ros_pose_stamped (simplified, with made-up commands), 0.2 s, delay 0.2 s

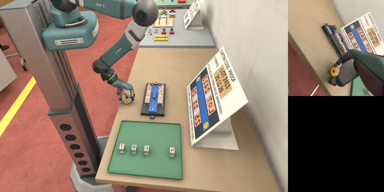R 253 -82 18, -2 -25 -97, 100 -9 0, 23, tips 15 20 125, 15 73 126, 6 43 74. Base. Camera 296 -849 671, 5 77 -63, 99 -11 -5
pose: {position: {x: 0.2534, y: -0.0819, z: 0.0185}, orientation: {x: 0.732, y: 0.670, z: -0.092, w: 0.083}}
gripper: {position: 0.0230}
thumb: {thumb_x: 0.0154, thumb_y: 0.0203, thumb_z: 0.1246}
index: {index_x: 0.0154, index_y: 0.0733, index_z: 0.1257}
middle: {middle_x: 0.0061, middle_y: 0.0434, middle_z: 0.0741}
base: {forward: 0.0000, left: 0.0000, turn_left: 0.000}

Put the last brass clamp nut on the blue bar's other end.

pose: {position: {x: 0.2532, y: -0.0819, z: 0.0186}, orientation: {x: 0.732, y: 0.671, z: -0.091, w: 0.083}}
gripper: {position: 0.0120}
thumb: {thumb_x: 0.0155, thumb_y: 0.0282, thumb_z: 0.1246}
index: {index_x: 0.0155, index_y: 0.0648, index_z: 0.1258}
middle: {middle_x: 0.0061, middle_y: 0.0434, middle_z: 0.0742}
